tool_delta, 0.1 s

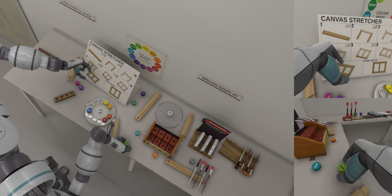R 27 1659 412, 44 84 32, 59 0 -81, 30, tips 21 23 153, 22 93 154, 9 54 93. L -283 1550 892, 51 82 -26, -45 0 -89, 31, tips 21 -23 154, 22 -93 155, 9 -54 93. Base. Camera 1682, 9 90 42, 99 -10 0

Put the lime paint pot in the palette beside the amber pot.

R497500504500500500501t500500500i499500500m500500500 L500500500500500500499t500500500i500500500m500500500 B500500500
